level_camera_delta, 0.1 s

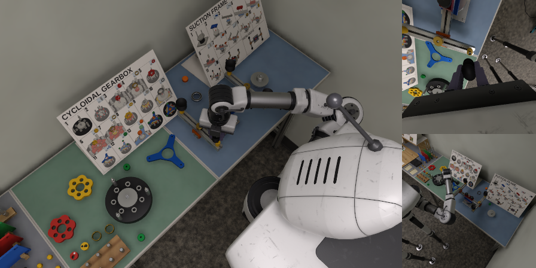R 64 1001 502, 0 100 -1, 97 0 -25, 25. Base. Camera 1227, 1 89 45, 100 -1 0

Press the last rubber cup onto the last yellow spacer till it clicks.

R509514511500500500491 B500500500
